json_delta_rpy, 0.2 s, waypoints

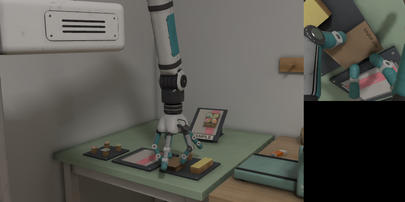R 529 190 42, 0 0 -100, -28 96 0, 52, tips 0 -33 147, 111 -36 131, 20 28 147, -20 28 147, -112 -36 129. Base. Camera -152 -584 404, 60 78 -17, 79 -61 -2

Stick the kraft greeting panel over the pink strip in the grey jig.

{"arm": {"position": {"x": -0.1, "y": -0.2, "z": -1.0}, "grip": 0.22, "thumb": {"thumb_x": 0.0, "thumb_y": 6.0, "thumb_z": -2.0}, "index": {"index_x": -1.0, "index_y": 0.0, "index_z": 1.0}, "middle": {"middle_x": -3.0, "middle_y": -5.0, "middle_z": -2.0}, "ring": {"ring_x": 3.0, "ring_y": -4.0, "ring_z": -2.0}, "little": {"little_x": 4.0, "little_y": 1.0, "little_z": 4.0}}, "base": {"forward": -0.1, "left": 0.0, "turn_left": 0.0}}
